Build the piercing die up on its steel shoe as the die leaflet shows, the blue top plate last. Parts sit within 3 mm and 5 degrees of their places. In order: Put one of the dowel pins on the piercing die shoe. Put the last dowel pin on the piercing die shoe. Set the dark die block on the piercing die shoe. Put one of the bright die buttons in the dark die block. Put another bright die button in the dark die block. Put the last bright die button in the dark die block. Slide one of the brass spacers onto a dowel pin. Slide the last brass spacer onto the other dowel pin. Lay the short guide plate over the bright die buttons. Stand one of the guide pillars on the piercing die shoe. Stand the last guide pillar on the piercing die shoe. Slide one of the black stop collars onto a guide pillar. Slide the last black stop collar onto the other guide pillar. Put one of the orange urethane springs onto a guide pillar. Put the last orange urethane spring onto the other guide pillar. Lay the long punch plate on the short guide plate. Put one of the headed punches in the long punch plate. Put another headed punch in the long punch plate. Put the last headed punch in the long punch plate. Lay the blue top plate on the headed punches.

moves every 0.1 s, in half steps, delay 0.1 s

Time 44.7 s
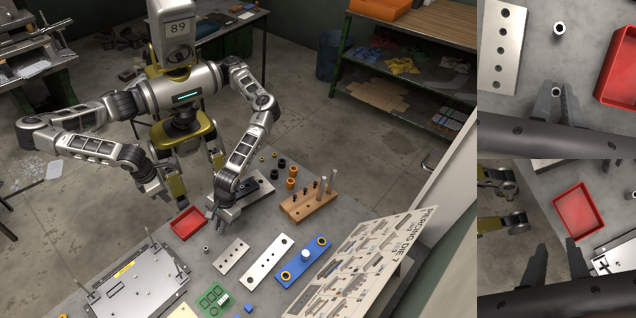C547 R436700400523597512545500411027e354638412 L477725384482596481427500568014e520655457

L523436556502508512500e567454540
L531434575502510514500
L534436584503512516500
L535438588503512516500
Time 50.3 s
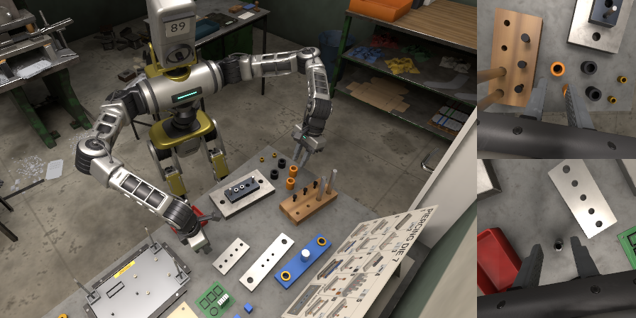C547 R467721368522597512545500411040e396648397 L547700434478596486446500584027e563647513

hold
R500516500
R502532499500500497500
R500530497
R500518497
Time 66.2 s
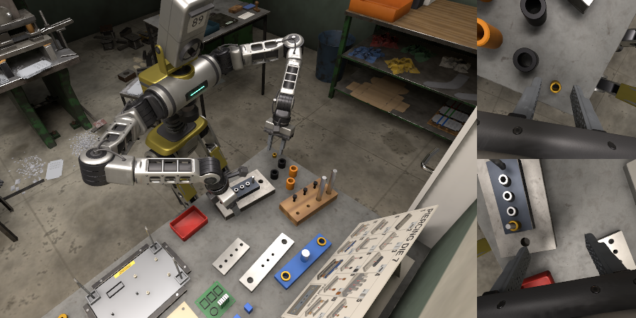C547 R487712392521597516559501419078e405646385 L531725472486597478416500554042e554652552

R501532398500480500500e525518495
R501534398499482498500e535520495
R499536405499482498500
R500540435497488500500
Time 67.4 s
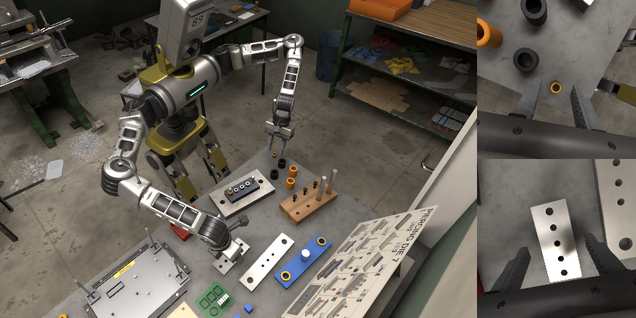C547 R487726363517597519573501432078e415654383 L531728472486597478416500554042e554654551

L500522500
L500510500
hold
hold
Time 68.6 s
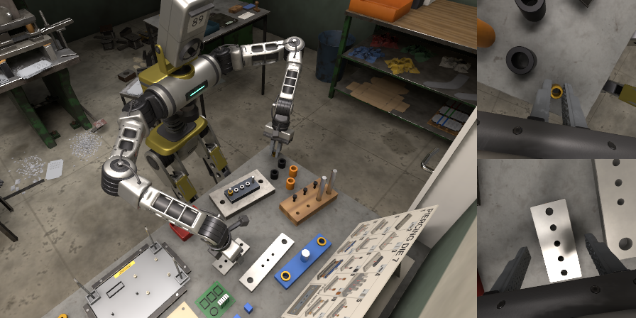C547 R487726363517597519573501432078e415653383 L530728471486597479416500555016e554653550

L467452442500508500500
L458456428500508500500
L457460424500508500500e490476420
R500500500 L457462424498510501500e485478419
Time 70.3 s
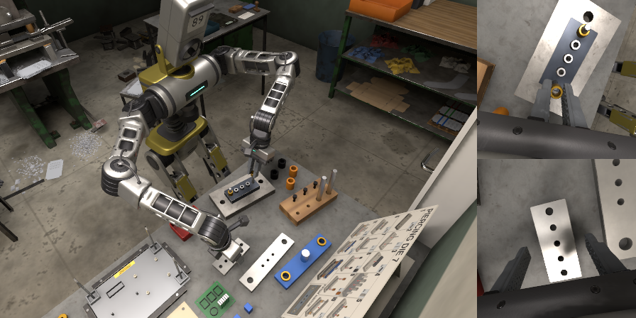C547 R487726363517597519573501432078e415654383 L506710429483597481427500568016e542647506

L499512498
L500510500
L500508500
L500508500
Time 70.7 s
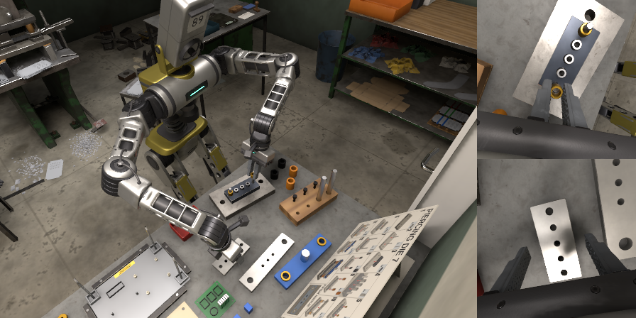C547 R487726363517597519573501432078e415654383 L506712429483597481427500568016e542648506

hold
hold
hold
R500518500499498498500 L498518501
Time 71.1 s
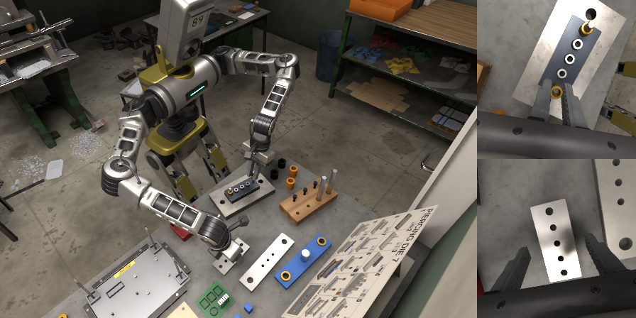C547 R487726363517597519573501432078e415654383 L506713429483597481427500568016e542649506

R500532500 L500536503
R500530500 L500536500
R502518499 L500524500
R500508500 L500512500
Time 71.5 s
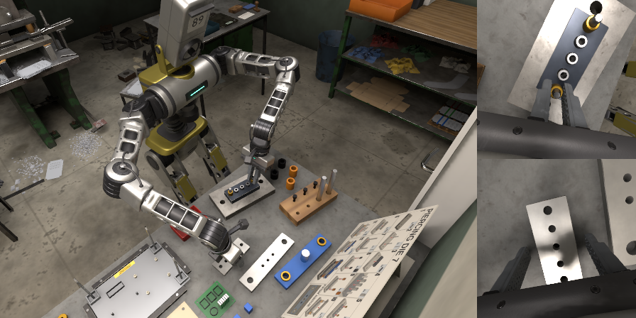C547 R487732363517597519574500432078e416656383 L506720429483597481427500568016e542652505

hold
R500500500
R500500500500500500464 L500500500500500500513
hold
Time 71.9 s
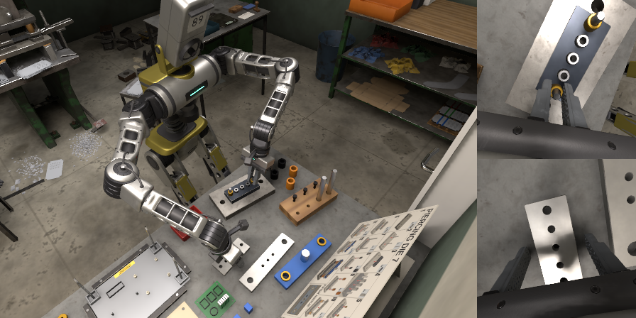C547 R487732363517597519574500432063e416656383 L506720429483597481427500568021e542652505

hold
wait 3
L500496500
L500478500
R500496500 L504454499498498501500
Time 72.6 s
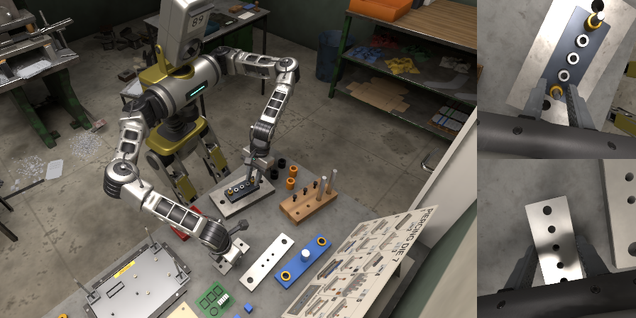C547 R487732363517597519574500432054e416656383 L506719429483597481427500568029e542651505

R501480504 L519432497497492503500e503462516
R503460516 L539420494497484503513
R510444544500506497500 L559430490495474504500
R513440572502510499500 L571452488494468505500
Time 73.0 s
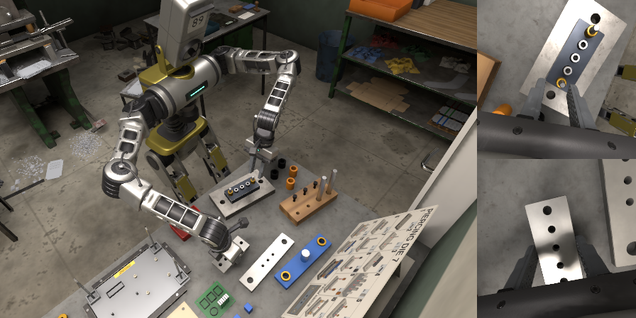C547 R487727365517597518573500432054e413653383 L512704428483596478421500561042e543644510

R514446585500510500500 L578470487494466505500
R516452591500510500500e488468505 L579476486493466504500
R514458592502512499500e494468505 L581478485491464502500
R514458592502512499500e502470506 L581478485491464502500
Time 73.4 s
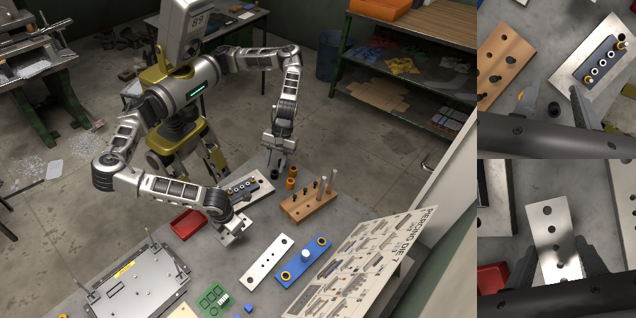C547 R491715387520597516566499425054e410646384 L531697424487594467407500536042e546643514

R513458593503512500500e508472506 L579480486491466502500
R514456592501512502500e516472507 L581480487491466502500
R514456592500512500500e520468509 L582478486490464501500
R514460592502512499500e527468511 L581478487492464499500
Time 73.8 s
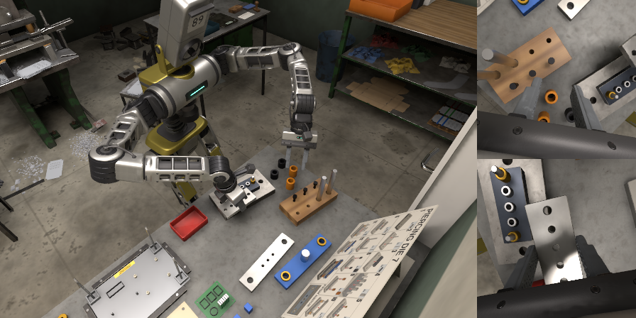C547 R494708404520597515560500420054e413640386 L547693422494591460401499513042e546643516

R515478589502510499500e533470512 L581478487492464499500
R513498581500510500500 L581478487492466499500
R507520552 L581480487490466498500
R503532519502502499500 L576486488492466496500
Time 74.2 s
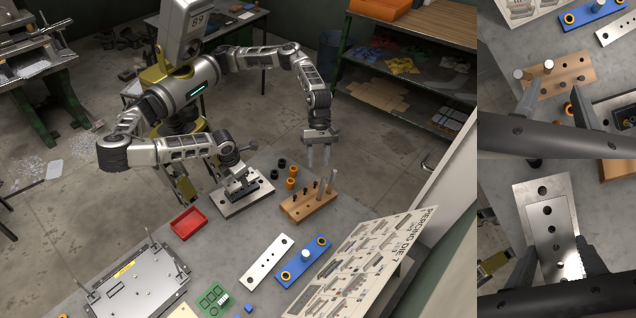C547 R496705423522597513554500416054e421635388 L565688419505589454401499487042e545643514

R500524503 L556506490495476497500
R499506498 L532522494496486498500
R500496500 L514520498
hold
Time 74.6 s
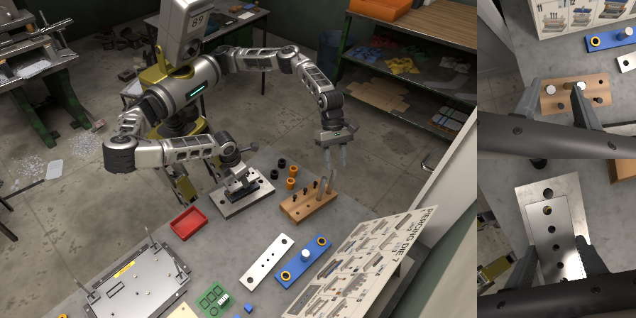C547 R497710423522597514553500415054e421637387 L575690417514587452404500471042e545645512

hold
hold
R500502500
R500508500
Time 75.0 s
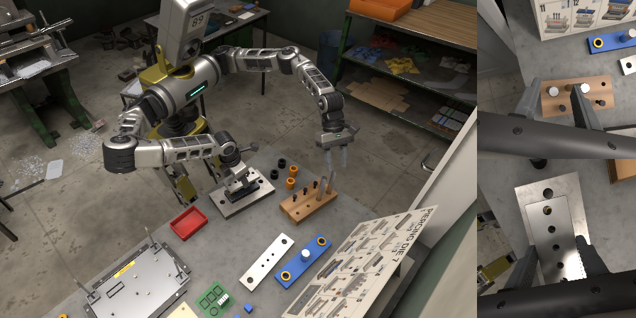C547 R497710423522597514553500415054e421637387 L576690417514587452404500471042e545645512

R499508498
R499506498
R500506500
R500506500
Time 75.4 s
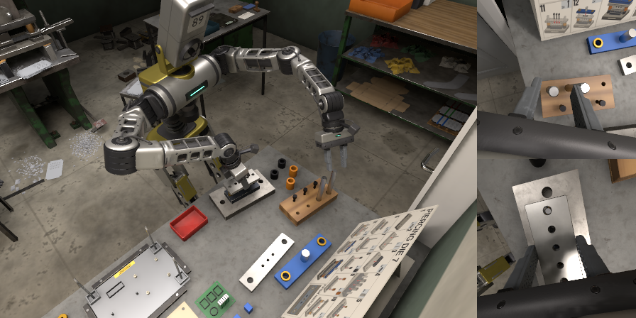C547 R497712423522597514553500415054e422638387 L576690417514587452404500471042e545645512

R500504500
hold
hold
hold
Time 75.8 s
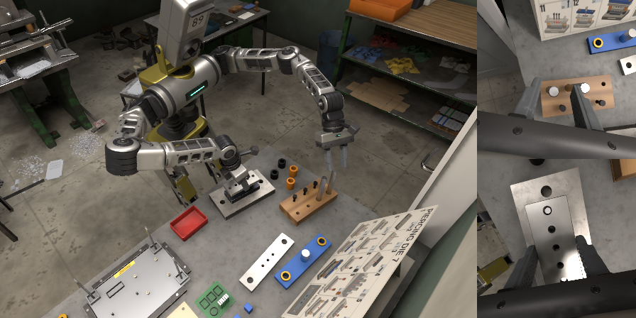C547 R497714423522597514553500415054e422638387 L576690417514587452404500471042e545645512

R500502503 L500516503
R500510503 L498532504500498500500
R498512501 L500540503
R500510500500500500511 L501540502
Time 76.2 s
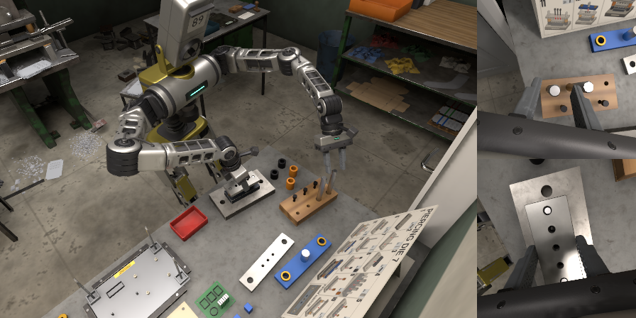C547 R497716424522597514553500415054e423639387 L575696418515587452405500470042e546647513

L500538500
L498538501
L500528500
R497498500 L501518502500500500466
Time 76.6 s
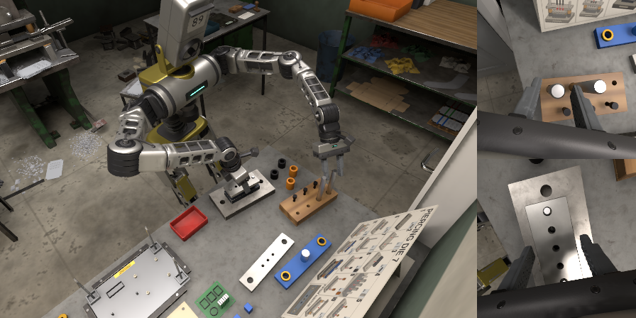C547 R497716424522597514553500415065e423639387 L575704418515587452405500470042e546651513

R495480497502504499500 L500506500
R490460491502508496500e466484500
R476454478505518491500e439488499
R465460467507526486500
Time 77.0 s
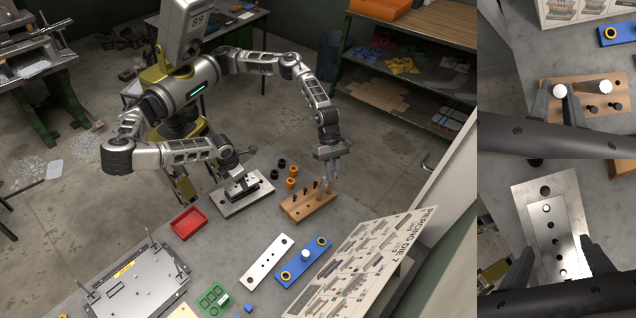C547 R494709421527595514547500412065e415637387 L576705418515587452405500470017e546651513

R460468461508530485500
R460472461507532484500 L500496500
R460474461506532482500 L500482500
R461476462504530483500 L500464500
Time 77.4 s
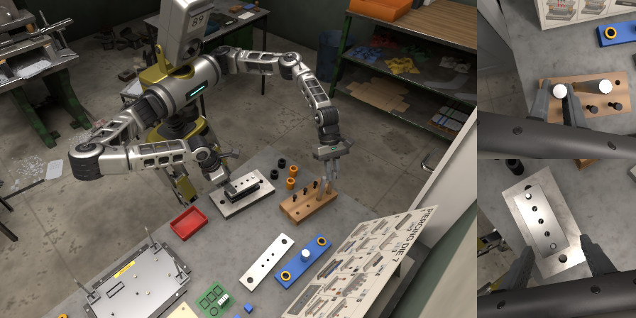C547 R485703413542590511525500403065e393643387 L576704418515587453405500470017e546651513

R469480469503522487500 L499448498
R479486478501516492500 L496440501
R490492488 L484426506
L462422511
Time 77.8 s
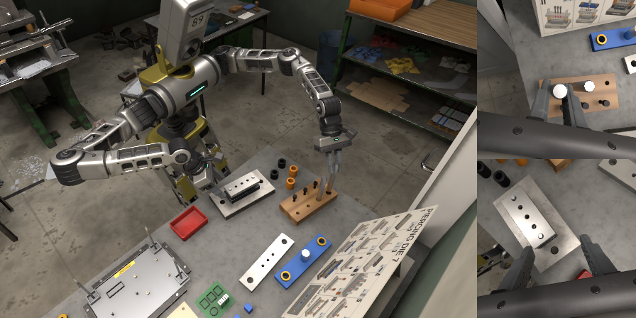C547 R480700407549587506513500401065e382649390 L574691418515587452405500470017e546644514

R500500500500500500500 L433448517
L411484525e504458539
L402506527e501464536
L400512526e499472527
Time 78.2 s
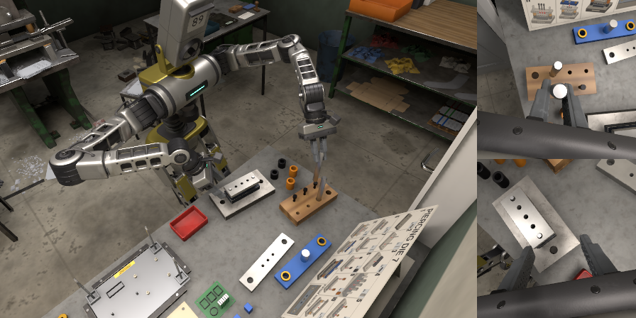C547 R480700407549587506512500401065e382649390 L556685423515586452405500470017e546635521

L398516528e497476518
L399516529e493474511
L400516526e490476503
L400516526e486476496
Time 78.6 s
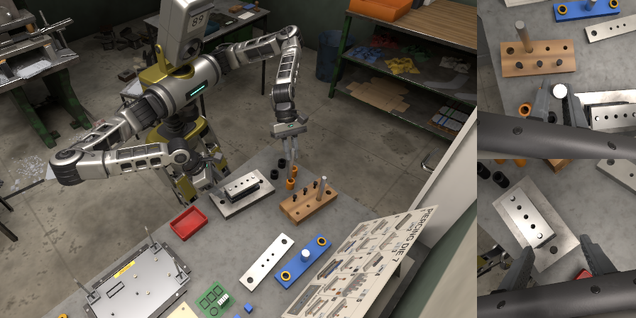C547 R480700408549587506513500401065e383649390 L534689429515586452405500470017e545630524

L401516525e484478487
L408518524e483482480
L439528517e490494482
L471536509e497506484
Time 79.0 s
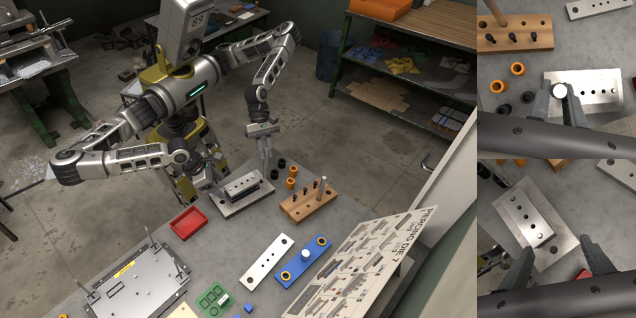C547 R480700407549587506513500401065e383649390 L516694434515586452405500470017e541626521

L491526502e501508492
hold
hold
hold
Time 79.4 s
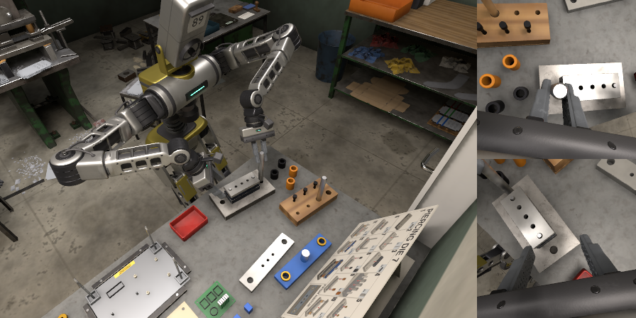C547 R480700407549587506513500401065e383649390 L515697434515587452405500470017e542627519

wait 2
L501504502
L501510502
L498512501
L498508501
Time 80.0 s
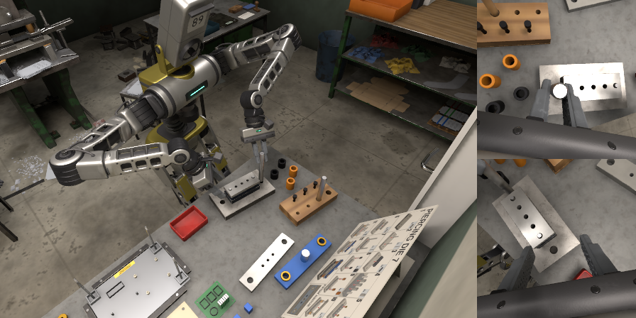C547 R480700407549587506513500401065e383649390 L515699434515587452405500470017e542628519

L500506500
L500506500
L500504500
hold
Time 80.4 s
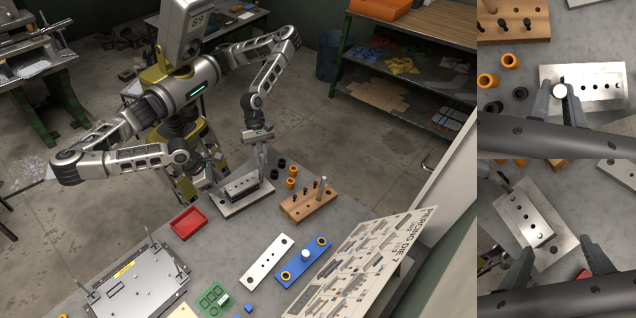C547 R480700407549587506513500401065e383649390 L515700434515587452405500470017e542629519

hold
L500512500
L500522500
L500522500
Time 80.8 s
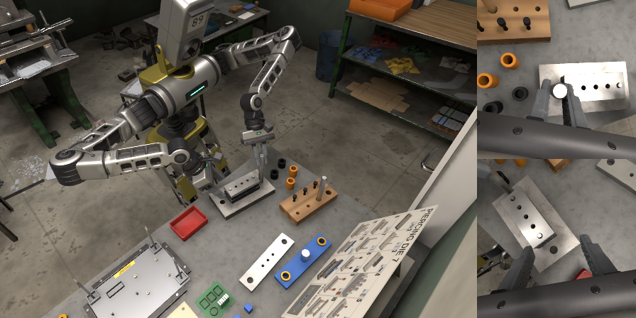C547 R480700408549587506513500401065e383649390 L515702434515587452405500470017e542630518

L500514500500500500512
L498508501
hold
hold
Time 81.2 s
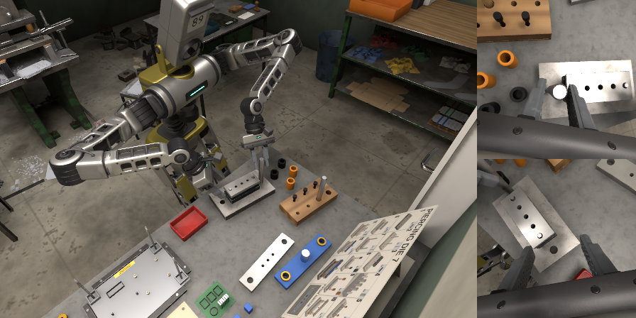C547 R480700407549587506513500401065e383649390 L515705434515587452405500470029e543632517

R503498500500500500477 L500500500
R520496502
R543496501 L500496500
R569494502e574456485 L502476499
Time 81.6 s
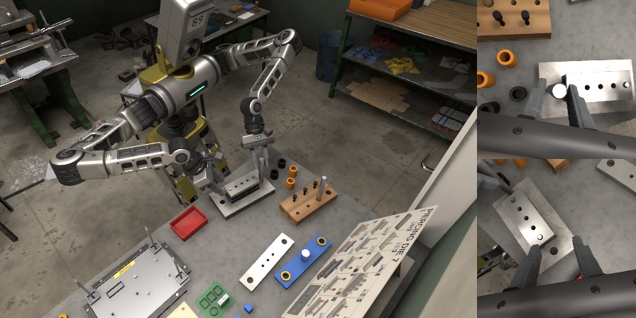C547 R483699408549587506512500401042e388646388 L515705434515587452405500470029e543631517

R589490504e598448489 L503452500500502500500
R597488507e604456494 L504424502500508500500
R599488506e602466501 L507410505500520500500
R595490504 L515434511498542501500
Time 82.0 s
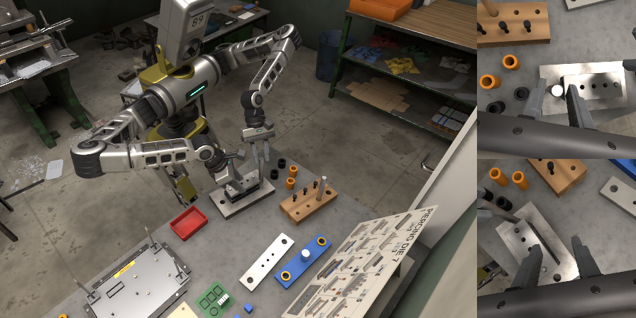C547 R502697409549587506513500401042e410637387 L515693434513587452403500475029e542626523

R592490504 L524470516497564500527
R593488506 L529500520497576500500e542572554
R595488504 L529516523497580500500e539588540
R596490503 L530528524498582501500e529586523
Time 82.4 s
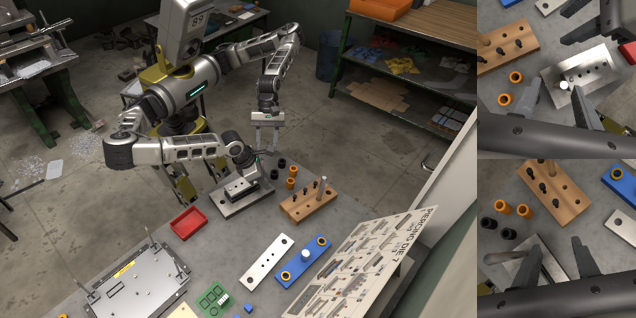C547 R523695410549587506513500401042e429635390 L520687438488586450402500522056e550639535

R598490505 L530534527498584501500
R598490505 L526556525497576500500
R599488503 L522580520497562500500
R599488503 L513598513498540501500
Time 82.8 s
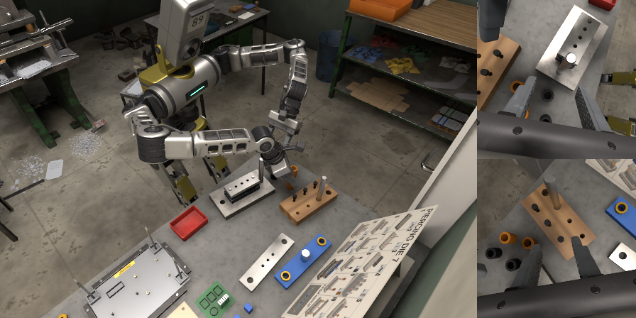C547 R544693411549587507513500401042e449637398 L527697443462585463430500572056e553655535

R596490503 L505604506
R579492502 L501590502499504498500
R558492501 L500564500
R531494500 L500536500
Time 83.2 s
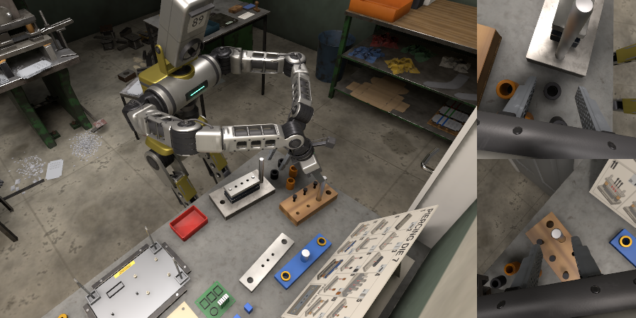C547 R563691411549587507513500401042e465643409 L528717445457585468440500580056e553665534

R513498500 L500514500
L500502500
hold
hold
